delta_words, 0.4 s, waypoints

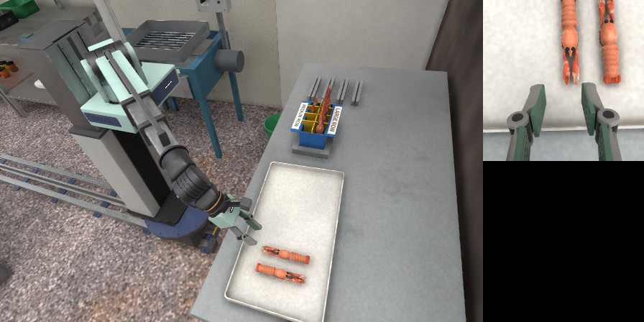R -77 727 398, 56 81 -19, -32 0 -95, 36. Base. Camera 799, -11 73 67, 99 15 0

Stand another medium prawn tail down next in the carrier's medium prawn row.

R right 25 down 48 near 20 tipleft 1
